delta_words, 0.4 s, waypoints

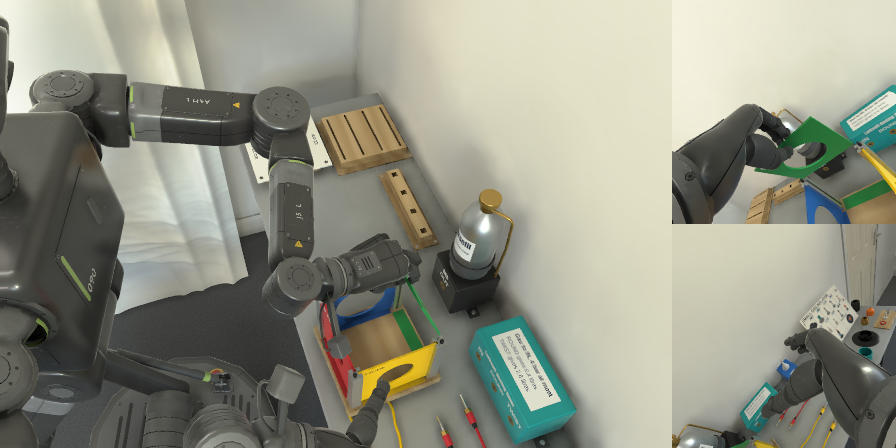R 91 660 208, 64 48 60, 69 -1 -73, 96, tips 15 -12 123, 21 106 124, 4 106 125, -13 107 122, -28 104 102. L 110 831 504, 43 83 36, -81 53 -26, 0, tips 15 -40 124, 24 -55 125, 6 -54 125, -10 -43 56, -21 -40 52. Base. Camera 1130, 0 80 59, 100 0 0

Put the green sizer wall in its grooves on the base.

R right 0 L down 11 tipaway 0t500486495i499505498m499506497r500501500l501500500 B500500500
